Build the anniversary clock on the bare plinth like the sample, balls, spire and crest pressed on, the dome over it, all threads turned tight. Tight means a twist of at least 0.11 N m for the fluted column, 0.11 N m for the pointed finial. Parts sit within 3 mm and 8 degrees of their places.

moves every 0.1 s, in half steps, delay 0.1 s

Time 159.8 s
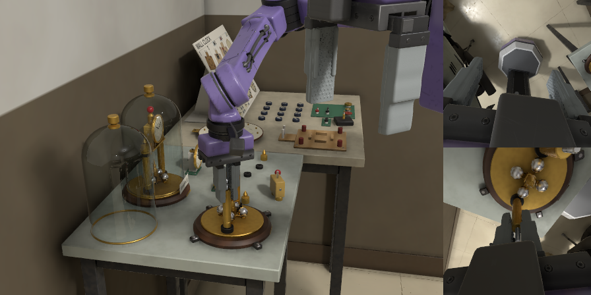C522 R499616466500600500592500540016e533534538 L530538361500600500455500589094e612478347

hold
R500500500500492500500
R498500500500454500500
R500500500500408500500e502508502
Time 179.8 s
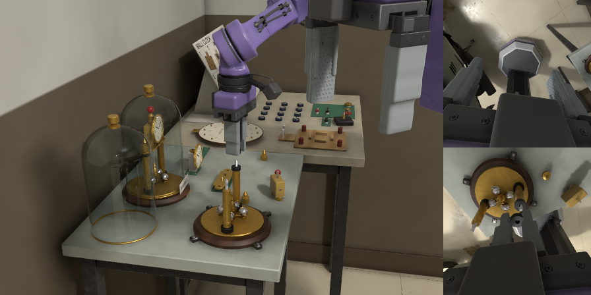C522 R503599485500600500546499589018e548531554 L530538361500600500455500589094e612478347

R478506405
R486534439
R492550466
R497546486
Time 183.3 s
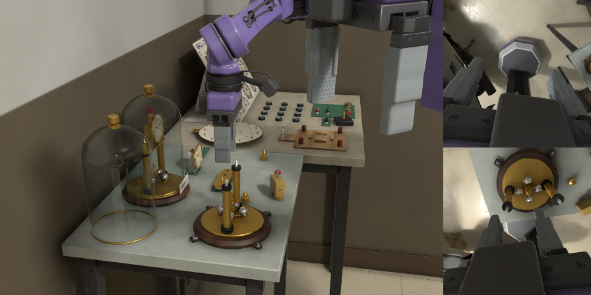C522 R499595473500600500513500599048e538528545 L530538360500600500455500589094e612478347

R496538632502418500500
R496548640502416500500
R496552642502416500500
R496552642502416500500
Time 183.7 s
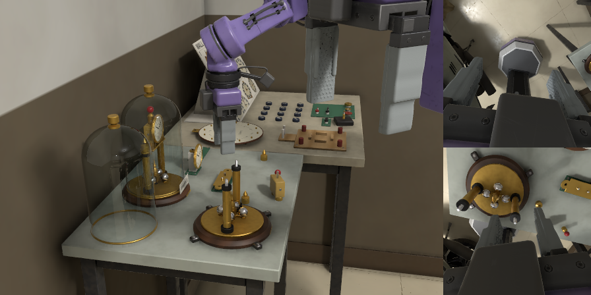C522 R498600492500600500470500595048e550531555 L530538361500600500455500589094e612478347

R496552642502416500500
R496554642500416500500
R496560636500416500500
R495568624500416500500e543504518
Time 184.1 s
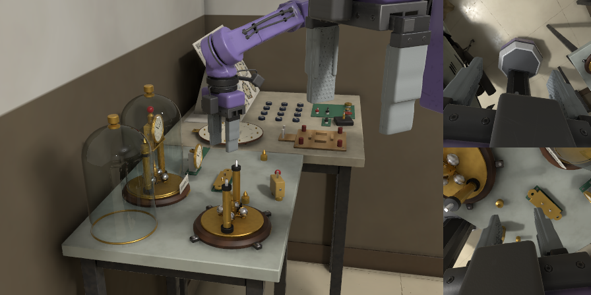C522 R497608514500600500432500574048e562533562 L530538360500600500455500589094e612478347

R496582600502416500500
R498594576502418500500
R499594548502432502500
R500584526500448502500
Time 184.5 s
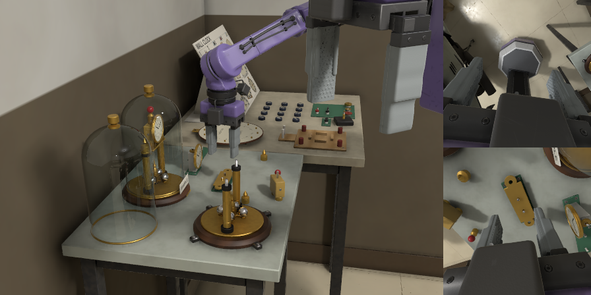C522 R497618528501600500410501543048e567534564 L530538361500600500455500589094e612478347

R501556512500468502500
R500530504
hold
hold
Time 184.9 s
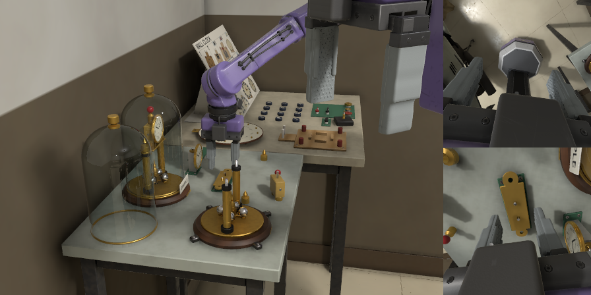C522 R497629532500600500402500521048e564534563 L530538361500600500455500589094e612478347

hold
R500500500
R500504500
R500516498
R500532498
R500542498
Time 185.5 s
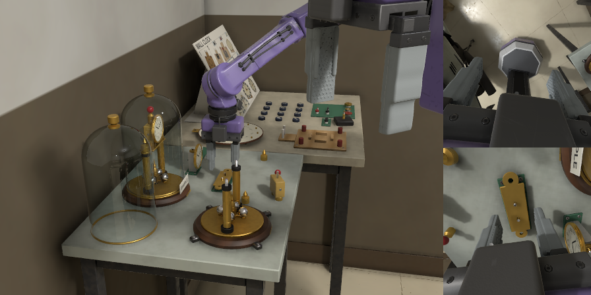C522 R497630532500600500402500521048e564534563 L530538361500600500455500589094e612478347

R500544498
R500532500
R500518500
hold
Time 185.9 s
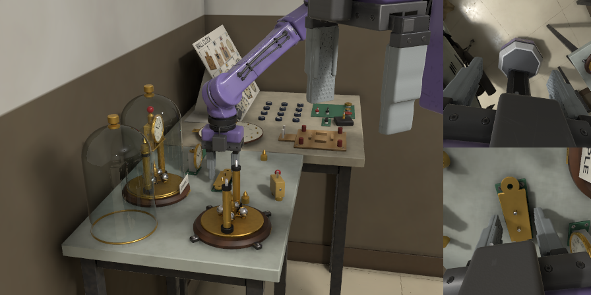C522 R497636531500600500402500521048e560535561 L530538361500600500455500589094e612478347

R502502500500500500460
R500500500500500500460
R500500500500500500460
R500500500500500500490
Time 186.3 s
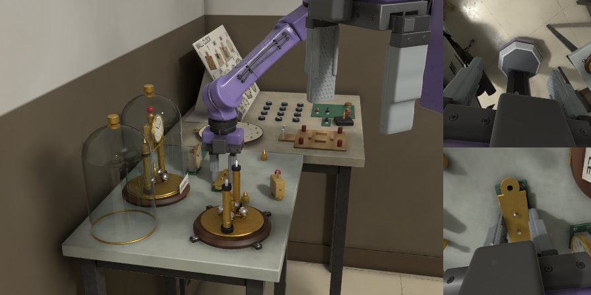C522 R497637531500600500402500521033e560535561 L530538361500600500455500589094e612478347

R500500500500500500490
R500500500500500500490
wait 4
R500480500
R500456498
R499422490
R503396478
R506382458
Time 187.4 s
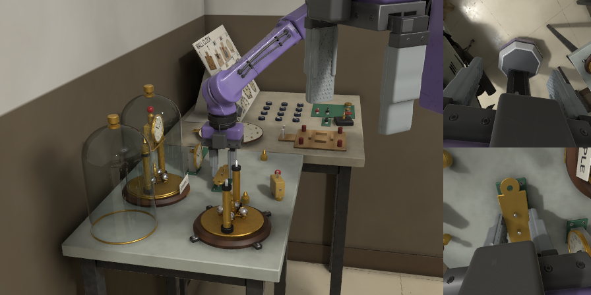C522 R497632531500600500402500521033e562535562 L530538361500600500455500589094e612478347

R506380438
R509392411
R510406391
R513424375
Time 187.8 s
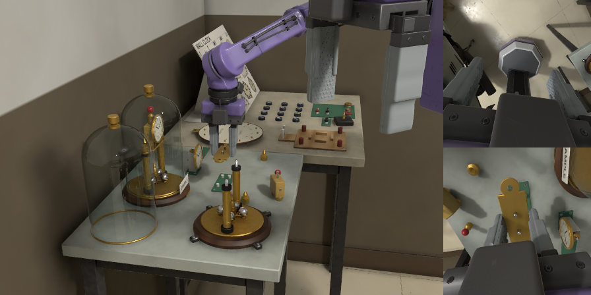C522 R497617525499600500402499521033e567534564 L530538361500600500455500589094e612478347

R512436365
R514444363
R514448361
R514452365
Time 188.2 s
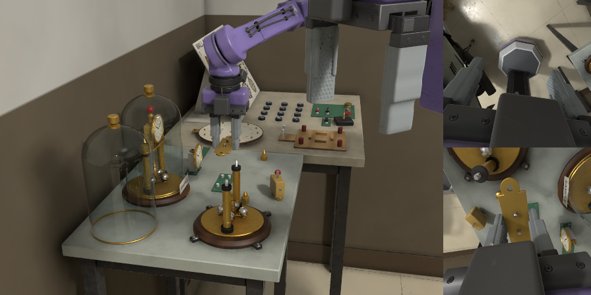C522 R499604504500600500402500521033e559533561 L530538361500600500455500589094e612478347

R513460373
R512484393
R509510417
R507536448
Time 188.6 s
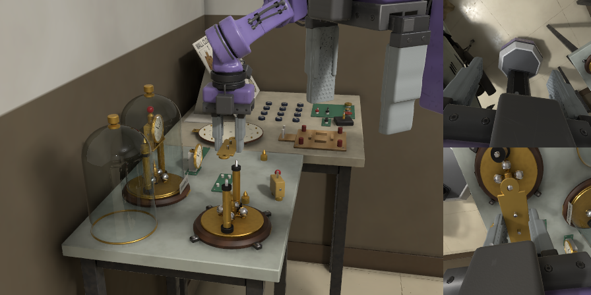C522 R501598484500600500402500521033e547531553 L530538360500600500455500589094e612478347

R502548472
R501540488
hold
hold
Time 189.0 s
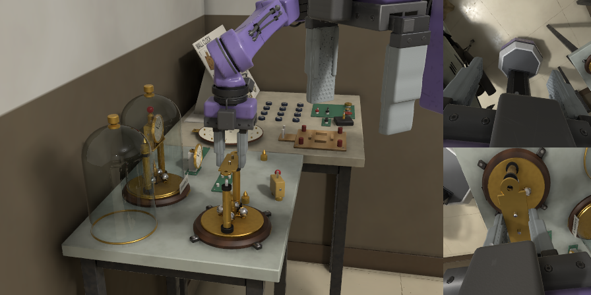C522 R501604478500600500402500521033e542530549 L530538360500600500455500589094e612478347

R502502500
hold
hold
R500502502
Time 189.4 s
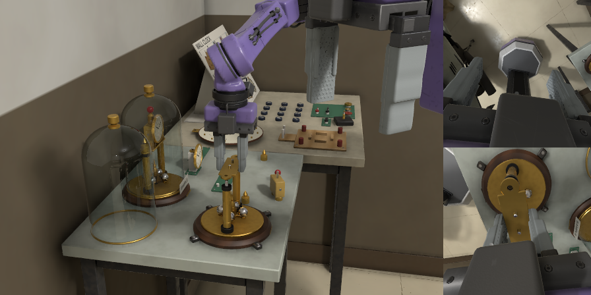C522 R501605478500600500402500521033e542531549 L530538360500600500455500589094e612478347

R500506502
R502510502
R502512500
R502510500
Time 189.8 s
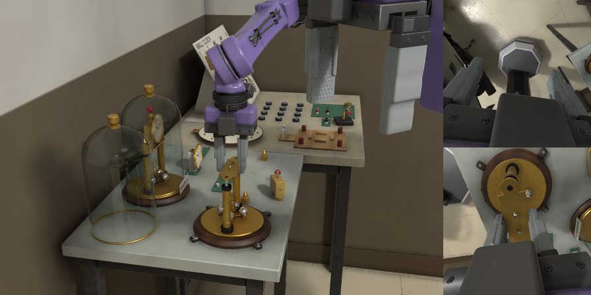C522 R502606478500600500402500521033e542531549 L530538361500600500455500589094e612478347

hold
hold
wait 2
R500506500
R500512500
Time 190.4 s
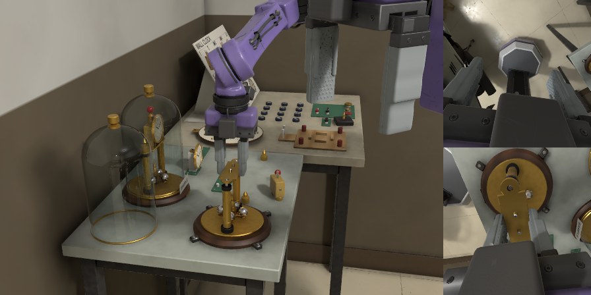C522 R502607478500600500402500521033e542531549 L530538361500600500455500589094e612478347

R500514500
R500512500500500500510
R500508500500500500509
hold
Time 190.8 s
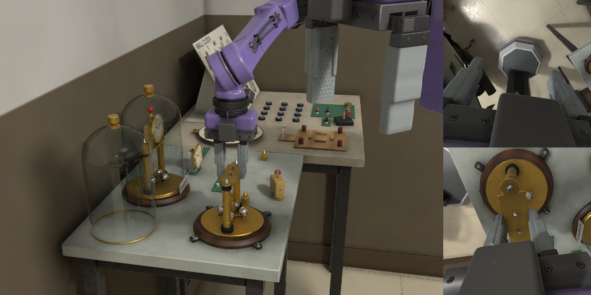C522 R502609478500600500402500521033e541531548 L530538361500600500455500589094e612478347

hold
hold
hold
R502478500
R502458502
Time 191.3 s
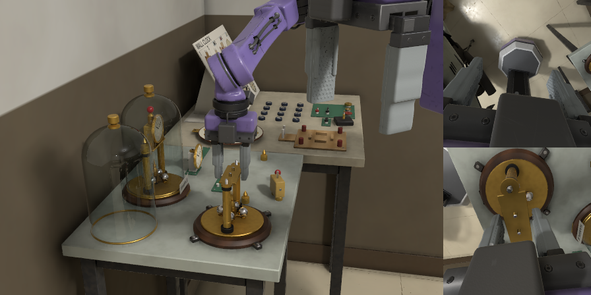C522 R502609478500600500402500521042e541531548 L530538361500600500455500589094e612478347

R503442510
R507444522
R513466547
R520490573500500500490
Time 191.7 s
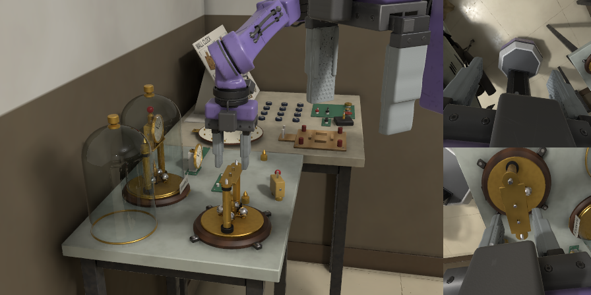C522 R502603479500600500402500521042e543530550 L530538360500600500455500589094e612478347

R528514599
R533534614
R533558614e595514553
R530582602
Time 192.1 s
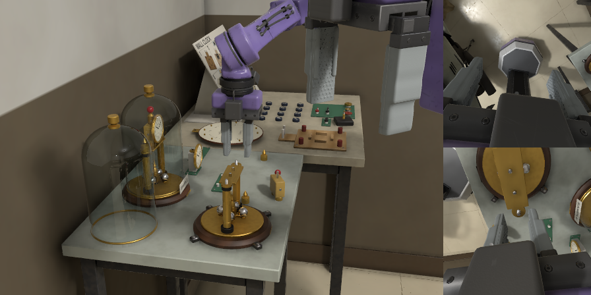C522 R505603491500600500402500521032e555532558 L530538360500600500455500589094e612478347

R522602575
R513612547
R507604524
R503584510
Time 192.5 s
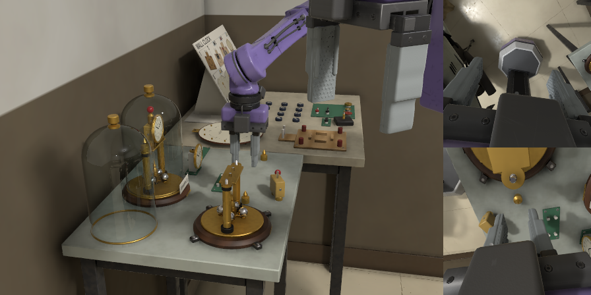C522 R509616505500600499402500521032e564534563 L530538361500600500455500589094e612478347

R502554504
hold
hold
hold
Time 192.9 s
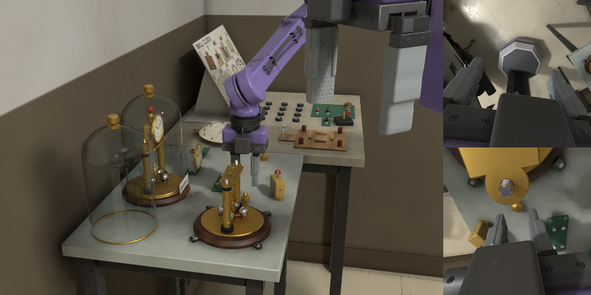C522 R509627506500600500402500521032e560534561 L530538360500600500455500589094e612478347

hold
hold
R498514500
R498528498
R498544498
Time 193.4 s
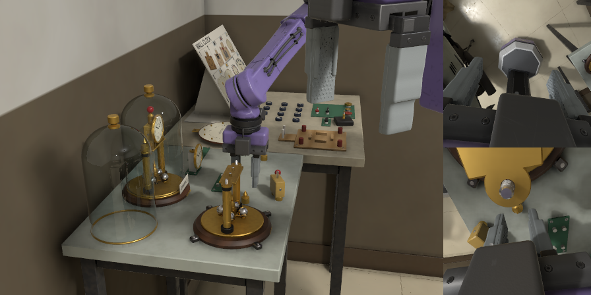C522 R510628506500600500402500521032e560534561 L530538360500600500455500589094e612478347

R498550500
R500550500
R500542500
R502528500
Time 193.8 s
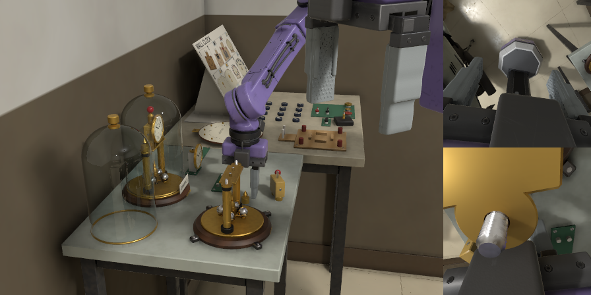C522 R509635506500600500402500521032e556534559 L530538361500600500455500589094e612478347

hold
hold
R500500500500500500468
R500500500
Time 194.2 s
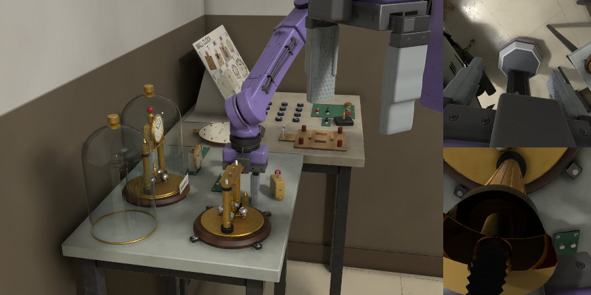C522 R509638506500600500402500521032e554535558 L530538360500600500455500589094e612478347

hold
hold
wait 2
R500478500
R500456500
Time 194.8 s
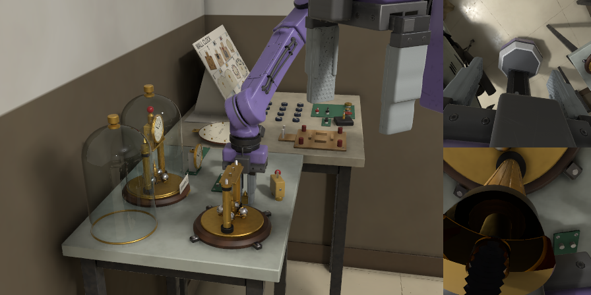C522 R509638506500600500402500521017e554535558 L530538361500600500455500589094e612478347

R500440500500492500500
R500436500500482500500
R502442500500468500500
R500446500500458500500
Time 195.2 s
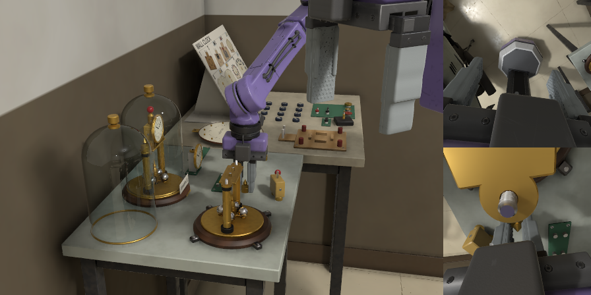C522 R509630506500600500401500517017e558534560 L530538361500600500455500589094e612478347

R500450500500452500500
R500452500500448500500
R500452498500446500500
R500454498500446500500
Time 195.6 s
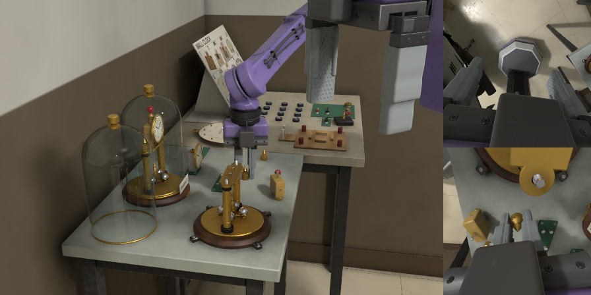C522 R509622506500600499400500492017e562534562 L530538361500600500455500589094e612478347

R500456496502446500500
R498458496502446500500
R500460492500446500500
R497460490500446500500
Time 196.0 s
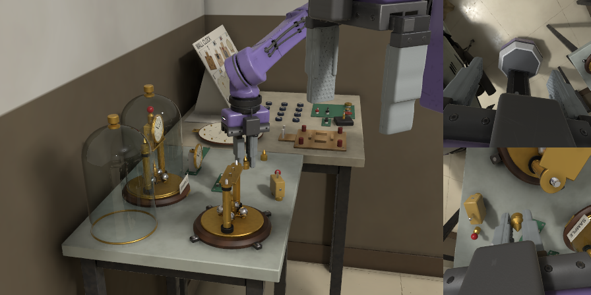C522 R509615505500600500407500464017e565534563 L530538361500600500455500589094e612478347

R497462488500446500500
R497462486500446500500
R497466484500446500500
R497466482500446500500
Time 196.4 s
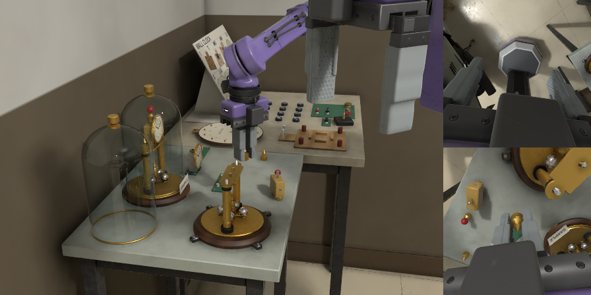C522 R509610504500600500421500439017e565534563 L530538361500600500455500589094e612478347

R495468480500446500500
R495470480500446500500
R495472478500448500500
R493474476500448500500
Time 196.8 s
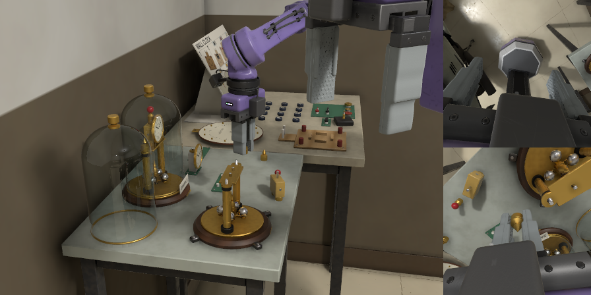C522 R508605501500600500441500419017e564534563 L530538361500600500455500589094e612478347

R492474472500448500500
R492476470500446500500
R492478468500446500500
R492480466500446500500
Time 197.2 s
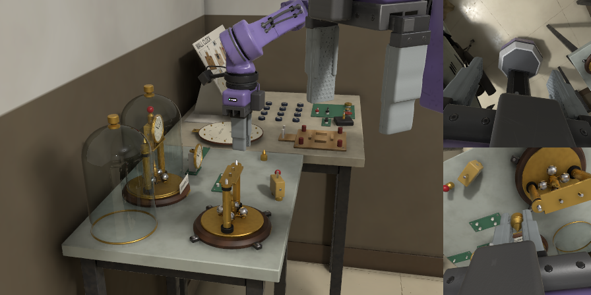C522 R507601497500600500466500406017e560533561 L530538361500600500455500589094e612478347

R492482464500446500500
R492484462500446500500
R492486462500446500500
R490486461500446500500
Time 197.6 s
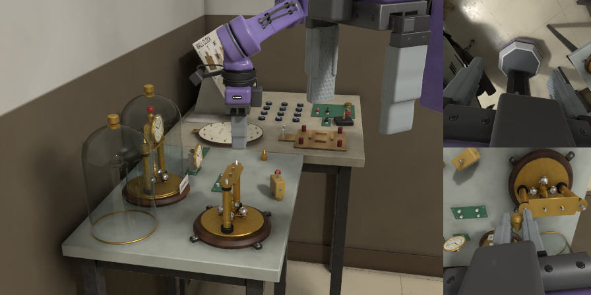C522 R506598492500600500494500400017e556532559 L530538361500600500455500589094e612478347

R490488459500446500500
R489488457500446500500
R489490455500446500500
R489490455498446500500
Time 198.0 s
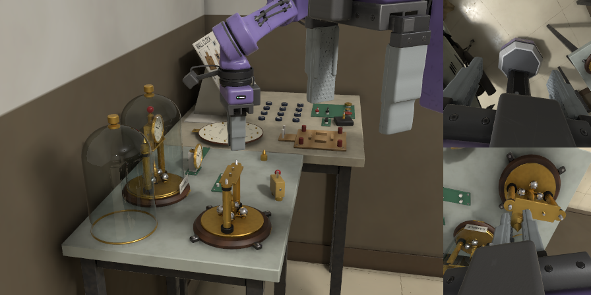C522 R504597486500600500519500402017e550531555 L530538361500600500455500589094e612478347

R489490455498446500500
R487490455498448500500e462494470
R487490455500448500500e462496468
R489492455500446500500
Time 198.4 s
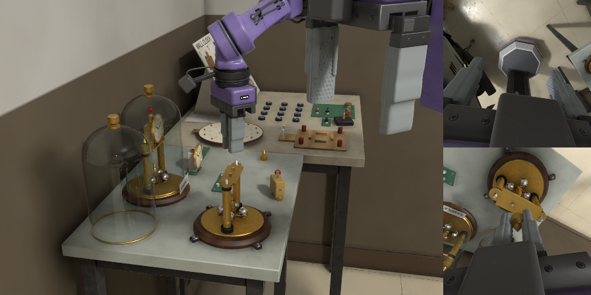C522 R502595478500600500549499413017e544529551 L530538361500600500455500589094e612478347

R489494457500446500500
R492498460500446500500
R492502464500446500500
R492506468500446500500
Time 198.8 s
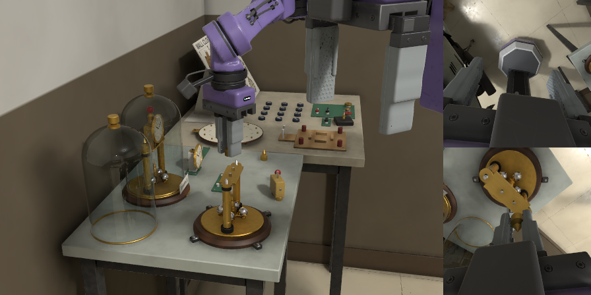C522 R500594472501600500571500430017e539528546 L530538360500600500455500589094e612478347

R494512472498446500500
R495518478498446502500
R495526482500446502500
R497532488500448500500
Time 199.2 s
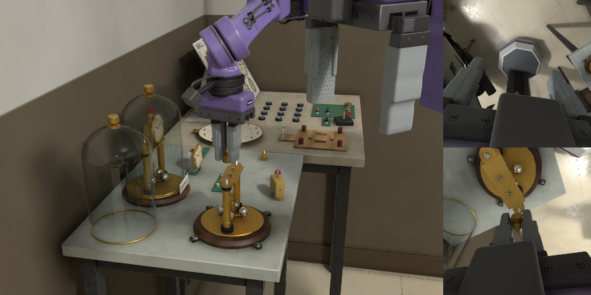C522 R499596468501600500588499453017e536528543 L530538360500600500455500589094e612478347

R498536492500454500500
R500538494500464500500
R500530498500476500500
hold
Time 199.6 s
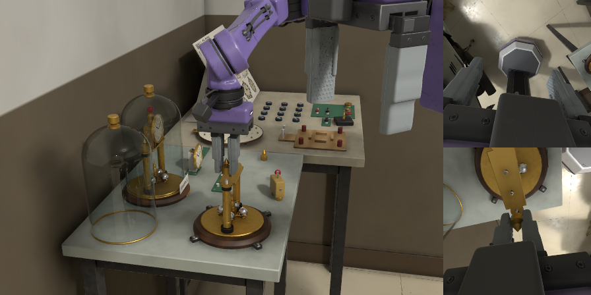C522 R499602466501600500597500475017e534529541 L530538360500600500455500589094e612478347

hold
hold
hold
R500504500
R502510500
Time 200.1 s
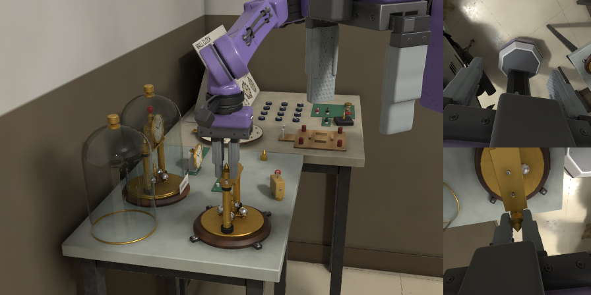C522 R499603466501600500598500479017e534529540 L530538360500600500455500589094e612478347

R502516500
R502518500
hold
hold
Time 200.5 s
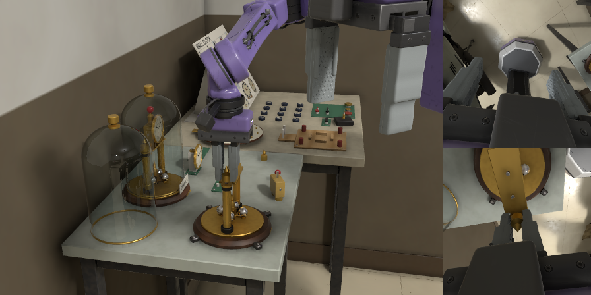C522 R499605466500600500598500479017e534530540 L530538360500600500455500589094e612478347

hold
hold
R502504500500546500500e500504500
R502504500500592500500
R502504500500632500500
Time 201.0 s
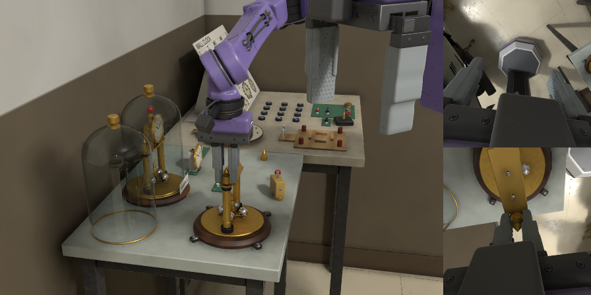C522 R499606466500600500597500476017e534530540 L530538360500600500455500589094e612478347

R502504500500648500500
R502502500500654500500e500496502
R502502500500656500500
R502502500500656500500
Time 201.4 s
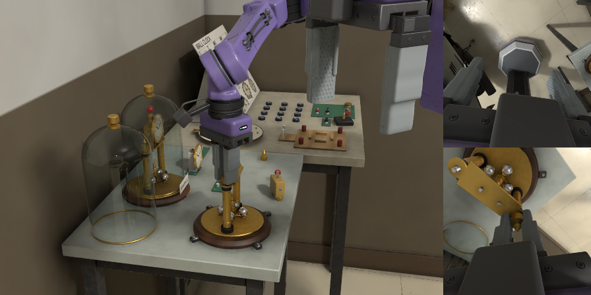C522 R499606466500600500559500419017e533529540 L530538360500600500455500589094e612478347

R502502500500658500500
R502502500500658500500e500496502
R502502500500658500500
R502502500500656500500
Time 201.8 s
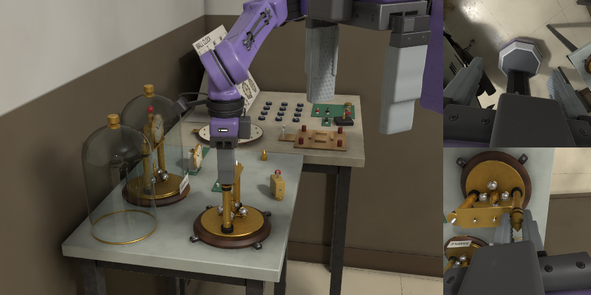C522 R499606466500600500481500402017e533528540 L530538361500600500455500589094e612478347

R502502500500656500500
R502502500500656500500
R502502500500656500500e498494496
R502502500500656500500
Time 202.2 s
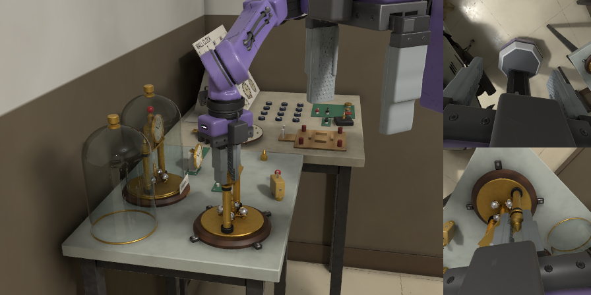C522 R499606466500600500421500438017e533527539 L530538360500600500455500589094e612478347

R502502500500656500500
R502502500500656500500
R502502500500656500500e498492496
R502502500500656500500
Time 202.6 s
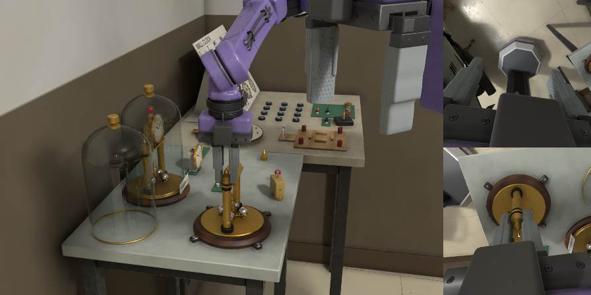C522 R499606466500600500403500525017e533526539 L530538360500600500455500589094e612478347

R502502500500656500500
R502502500500656500500e498494496
R502502500500656500500
R502502500500656500500
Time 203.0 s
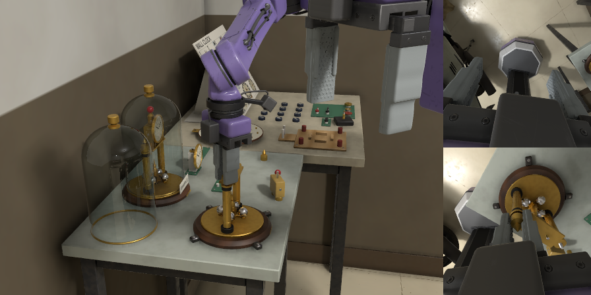C522 R499606466500600500451500587017e533524538 L530538361500600500455500589094e612478347

R502502500500656500500e500492500
R502502500500656500500
R502502500500656500500
R502502500500656500500
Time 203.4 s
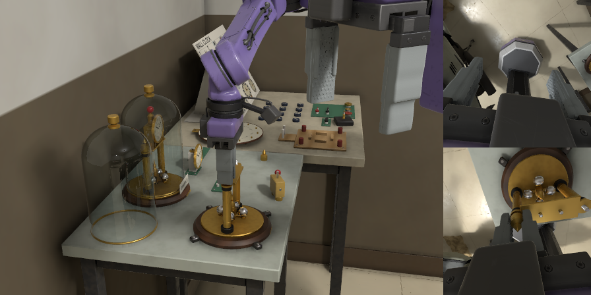C522 R499606466500600500530500595017e533523538 L530538361500600500455500589094e612478347

R502502500500648500500e498490494
R502502500500610500500
R502502500500566500500
hold
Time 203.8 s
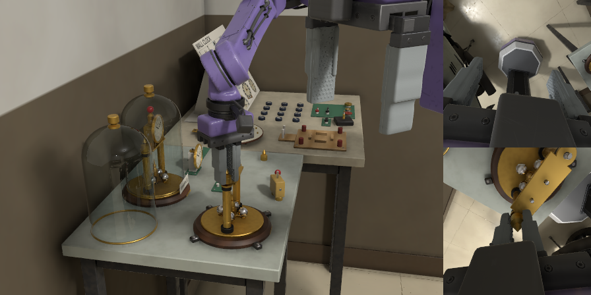C522 R499606466500600500588500547017e532521537 L530538361500600500455500589094e612478347

hold
hold
hold
R502502500500500500510
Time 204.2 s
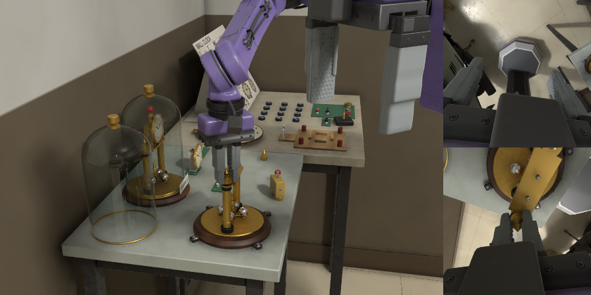C522 R499606466500600500593500536017e532521537 L530538361500600500455500589094e612478347

hold
hold
hold
R500498500500492500500
R500498500500454500500
